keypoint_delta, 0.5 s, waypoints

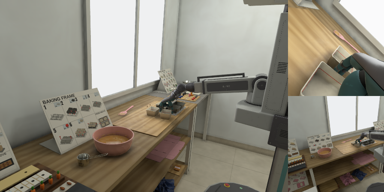R 194 508 1503, 0 100 1, -94 0 35, 80, tips 15 -8 122, 24 88 123, 6 87 123, -9 31 78, -19 32 71. Base. Camera 570, 1 25 97, 100 -4 0

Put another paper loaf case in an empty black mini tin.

R500451500484499505515499495t500505501i500497500m500498500r501498493l502499495 B500500500
